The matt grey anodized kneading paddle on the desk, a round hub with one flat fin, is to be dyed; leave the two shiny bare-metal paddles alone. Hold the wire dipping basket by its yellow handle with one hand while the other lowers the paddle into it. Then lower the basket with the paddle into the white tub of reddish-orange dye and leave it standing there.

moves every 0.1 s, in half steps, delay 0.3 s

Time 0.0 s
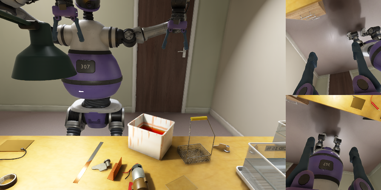C518 R419499437500600500400500496100e343462455 L540504469501600500400501495100e554467546

hold
R500504500 L500504500
R500512500e500512500 L500512500e500512500
R500524500e500526500 L500524500e500524500
R500536500e500536500 L500536500e500536500
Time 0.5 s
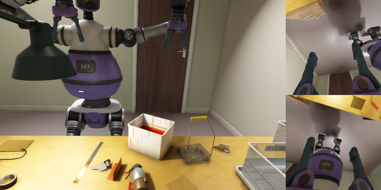C518 R419500437500600500400500496100e343462455 L540505469501600500400501496100e554467546

R500544500e500542500 L500544500e500542500
R500552500e499548498 L500552500e501550502
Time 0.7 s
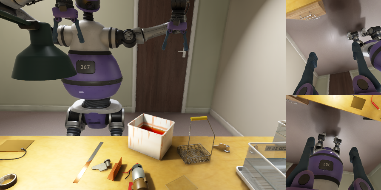C518 R419502437500600500400500496100e343465455 L540507469501600500400501496100e554470546

R500550500e499546498 L500550500e501548502
R499544498e500542500 L500544500e500542500
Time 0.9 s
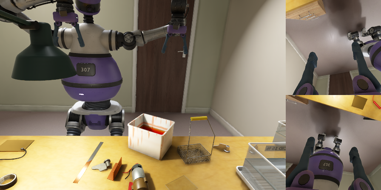C518 R419506437500600500400500496100e343467455 L540511469501600500400501496100e554472546

R500540500e500542500 L500540500e500540500
R500540500e500540500 L500540500e500542500
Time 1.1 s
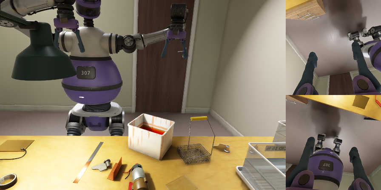C518 R419513437500600500400500496100e343475455 L540518469501600500400501496100e554480546

R500540500e500540500 L500540500e500542500
R500540500e500542500 L500540500e500540500
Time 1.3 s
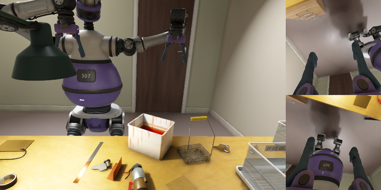C518 R419517437500600500400500496100e343477455 L540522469501600500400501496100e554482546

R500540500e500540500 L500540500e500540500
R500540500e500540500 L500540500e500540500
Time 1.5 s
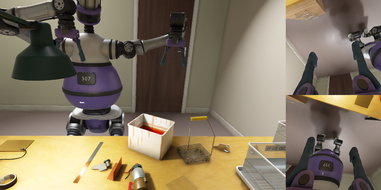C518 R419521437500600500400500496100e343482455 L540526469501600500400501496100e554487546

R500538500e500538500 L500538500e500538500
R500538500e500538500 L500536500e500538500
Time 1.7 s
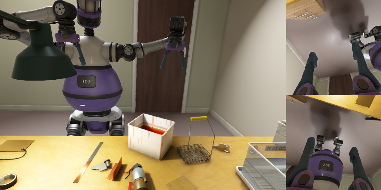C518 R419526437500600500400500496100e343486455 L540531469501600500400501496100e554491546

R500536500e500538500 L500536500e500538500
R500538500e500538500 L500538500e500538500
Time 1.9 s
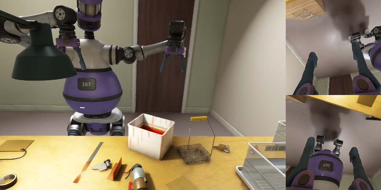C518 R419530437500600500400500496100e343491455 L540535469501600500400501496100e554496546

R500536500e501536502 L500536500e500536500
R500530500e501534502 L500530500e497532500
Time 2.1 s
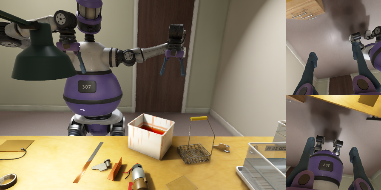C518 R419535437500600500400500496100e343495455 L540539469501600500400501496100e554500546

R500518500e503524503 L500518500e497522500
hold
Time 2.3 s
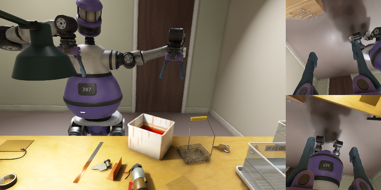C518 R419539437500600500400500496100e343499455 L540543469501600500400501496100e554504546

hold
hold
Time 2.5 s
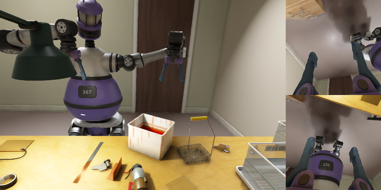C518 R419542437500600500400500496100e343504456 L540547469501600500400501496100e554509546

hold
hold
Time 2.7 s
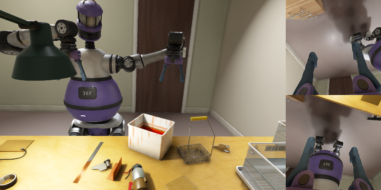C518 R419542437500600500400500496100e343504456 L540546469501600500400501496100e554509546

R511498488498498491460 L489504496495496507470e499498508
R524498472497496481500 L475506492489492518500e497498518
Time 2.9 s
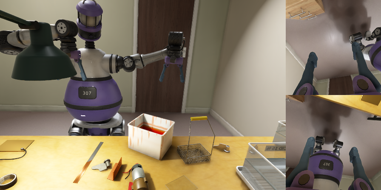C518 R419542437500600500400500496100e343504456 L540547469501600500400501496100e554509546

R538496455497494469500 L461510486481488530500e502518527
R550494439495492457460 L448512482476484539500e504530533
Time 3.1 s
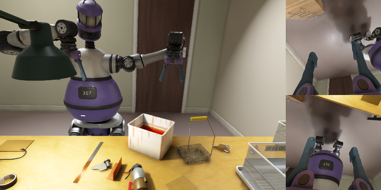C518 R419542437501600500400501495100e343504456 L539547469500600500400500495100e554509546

R561490427493492448460 L437514472472480545500e500520540
R566490423493490446467 L430514465471474546468e496512538
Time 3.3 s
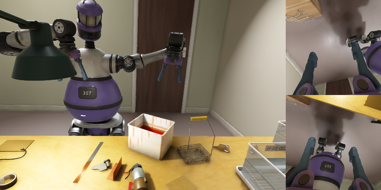C518 R424541431514599499401514493076e342507455 L535548468488599491401487490081e554510550

R567490422493490443500 L429516445478464545500e500512513
R567488422493490443500 L429518426488456544500e510524481
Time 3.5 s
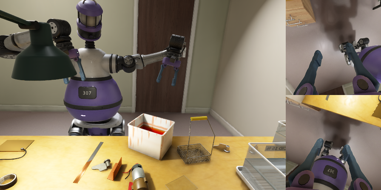C518 R430540424532595497406532489042e341512453 L528550465473594480406470485070e554513554

R561488427491490447500 L437518414500452537500e519542445
R558488432491492450500 L448516411509452529500e523582410
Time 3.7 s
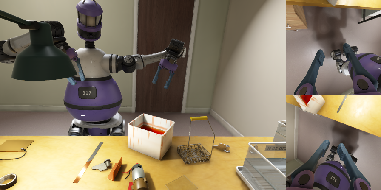C518 R438539415552586497415551485024e342518452 L520551459461586467415453477039e554514555

R548490446493494458500 L459514414514456522500e517630388
R536494459497494469500 L469514421516462518500e498642381
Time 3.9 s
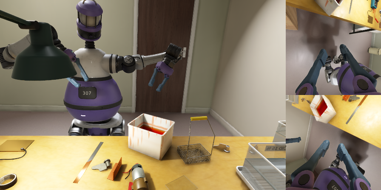C518 R444538407568574498427566480024e345524451 L513553450456580459428441463038e556519550

R530492467496496474500 L473510428516464515500e479614386
R525494471496496477500 L468510419520460514500e465580382
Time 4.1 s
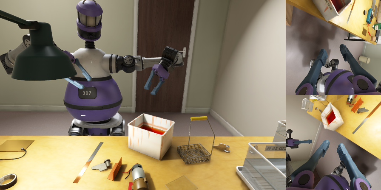C518 R449537402577564498437575478024e347527450 L509554443456578456438438452038e557525544

R520496478497498481500 L460514403524452516500
R513498484498500488500 L456516393526448518500
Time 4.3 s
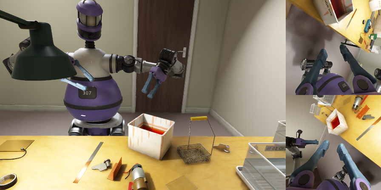C518 R453536397584554499448582475024e352532450 L505556432457578455453438438038e556546524

L455516391525448520500
L456516393525446520500
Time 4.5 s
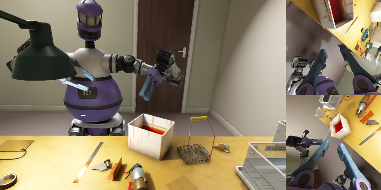C518 R455535395587549500453584474024e354533450 L502557424459579455464441428038e554550517

L456518393527446519500
L456516393527446519500
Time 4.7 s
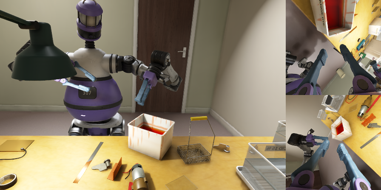C518 R456535393589545499456586473024e356534451 L495559409463581455489448415038e543556497

L458516392525446520500
R500500500 L459518396524448519500
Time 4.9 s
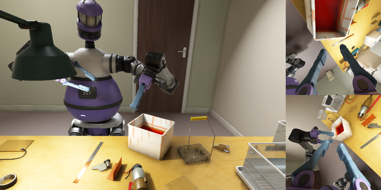C518 R456535393589546499456586473024e356534451 L490561397465583457510458410038e535555485

L463518401523450517500
L466522411520454517500
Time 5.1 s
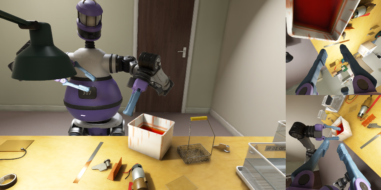C518 R456535393589546499456586473024e356534451 L487562388467585459526466410038e530555480

L473534428516464513500
L484542450511474509500
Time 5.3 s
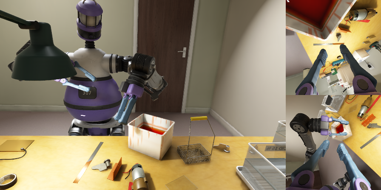C518 R456535393589546499456586473024e356534451 L481564374469587461549480415038e514549467

L495542475504486505500
L501532492
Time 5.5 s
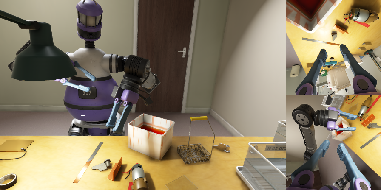C518 R456535393589546499456586473024e356534451 L477567366470588463562488422038e504544462

L504516499
hold
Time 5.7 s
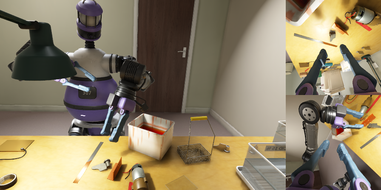C518 R456535393589546499456586473024e356534451 L476571363470588463566491425038e500544460

L503502500
L502502499
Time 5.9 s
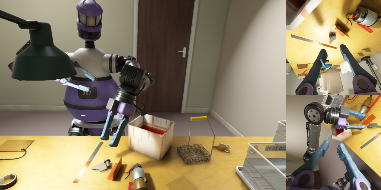C518 R456535393589546499456586473024e356534451 L476573363470588463566491426038e500545460

hold
hold
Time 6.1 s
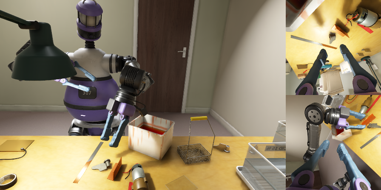C518 R456535393589546499456586473024e356534451 L476573363471588463566491426038e500545460

L498520494
L497540487
L494552484
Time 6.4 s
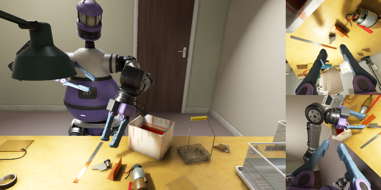C518 R456535393589546499456586473024e356534451 L476573363470588463566491426038e500545460

L493550482
L494544487
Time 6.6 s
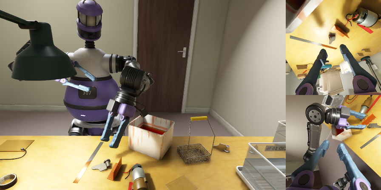C518 R456535393589546499456586473024e356534451 L476576362470588463566491426038e498546460

L495534491
L496530493
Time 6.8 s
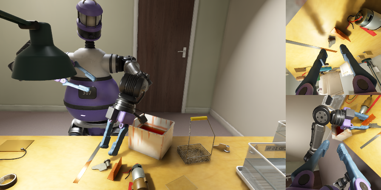C518 R456535393589546499456586473024e356534451 L476582360470588463566491426038e495546459

L496526495
L499514498
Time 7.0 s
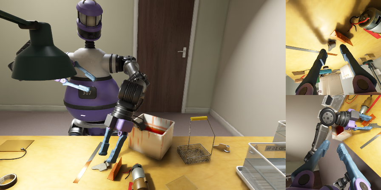C518 R456535393589546499456586473024e356534451 L475586359470588463566491426038e494547459

hold
hold
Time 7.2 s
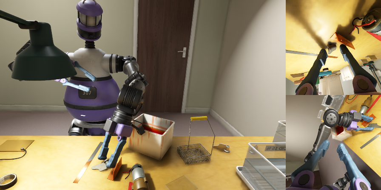C518 R456535393589546499456586473024e356534451 L475590358470588463566491426038e492547459

L500504500500498500462
hold
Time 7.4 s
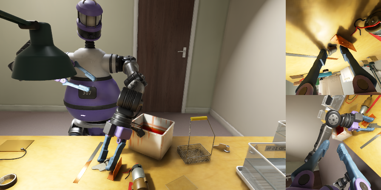C518 R456535393589546499456586473024e356534451 L474590358470588463566491426038e492547459

hold
hold
L500502500
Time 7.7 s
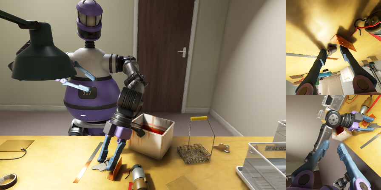C518 R456535393589546499456586473024e356534451 L474590358470588463567491426038e492548459

L500492500
L500478500
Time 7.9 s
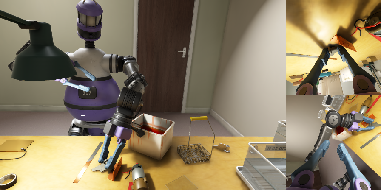C518 R456535393589546499456586473024e356534451 L474590358470588462567491426023e492548459

L499462498
L500456500
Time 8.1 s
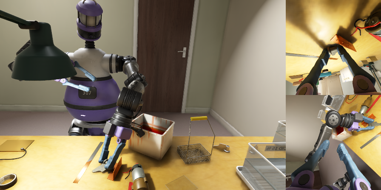C518 R456535393589546499456586473024e356534451 L474590358471588462567491426023e492548459

L500464500
L500476500
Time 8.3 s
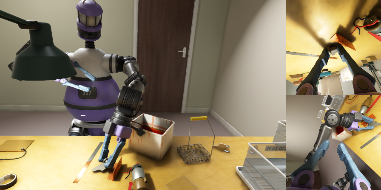C518 R456535393589546499456586473024e356534451 L474588358471588463567491426023e492547459

L500488500
hold
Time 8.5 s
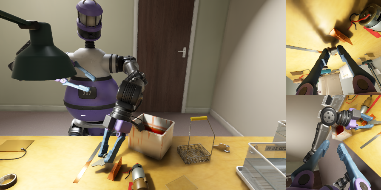C518 R456535393589546499456586473024e356534451 L474582358471588462567491426023e492544458

hold
hold
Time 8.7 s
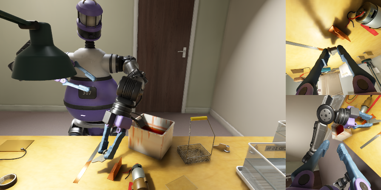C518 R456535393589546499456586473024e356534451 L474581358471588462567491426023e492543458

R498500501496498501500 L498490507494510502500
R497500500493498501500 L496480514487520503500e549526514
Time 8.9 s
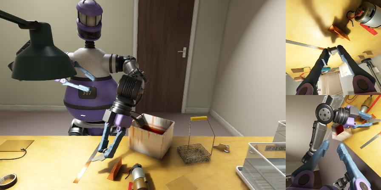C518 R456535393589546499456586473024e356534451 L474580358471588462567491426023e492543458

R497500500491500502500 L498466525478534505500
R496500501491500502500 L494456534471546509500
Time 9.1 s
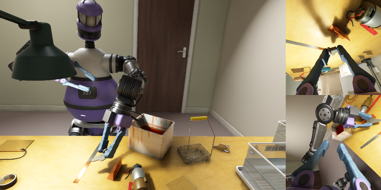C518 R456535393589546499456585472024e356534451 L474579359469587462565490425023e494544459

R496498501491500502500 L494446539467552510500
R497498500491500502500 L492442543465556511500
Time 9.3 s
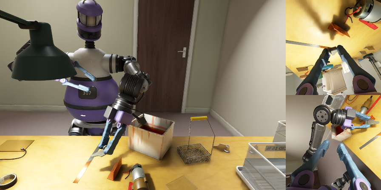C518 R456535393589546498455584469024e355534450 L474576361463584459555485418023e501548461

R496498501488498502500 L491440545462558511500
R494498502487498503500 L492440546462560511500
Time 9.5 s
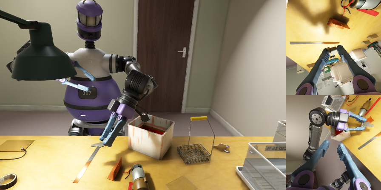C518 R455535393588547497455583467024e354534450 L473572364455579457544478413023e505550463

R494498502485498505500 L492440546462560511500
R496498501485498505500 L492442546462558511500
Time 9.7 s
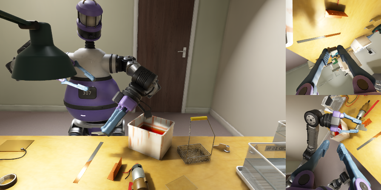C518 R455535394588548495454581462024e353534450 L472564370440569459521464409023e512555467

R497498500488500502500 L492442546464558510500
R497498500491500502500 L494444545465556509500
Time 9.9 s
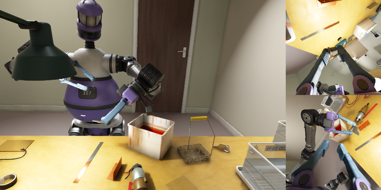C518 R454535394587549493453578458024e351534450 L471557376429561464502451413023e514556469

R496500501493500501500 L494452539468548509500
R496500501493500501500 L496462532475540508500
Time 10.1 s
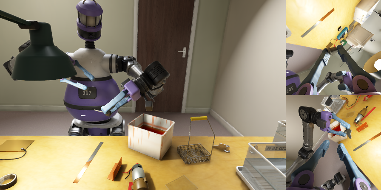C518 R454534394587549491452575454024e350533450 L470551381420553473486439422023e514555468

R497500500494500502500 L495472522483528504500
R498498501494498502500 L497482515488518502500
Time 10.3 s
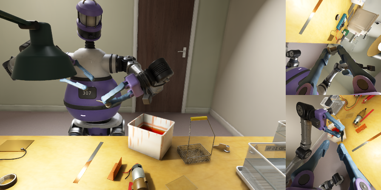C518 R454534394586550490452574452024e350533450 L470546384415549480476431431023e513554468

L499492508494510502500
R500500500
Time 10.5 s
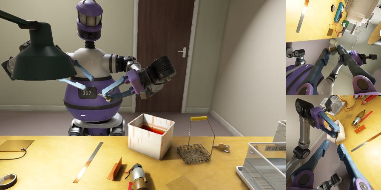C518 R453534394586550488452572450024e348533450 L469542388411545489469424443023e512551466

hold
hold
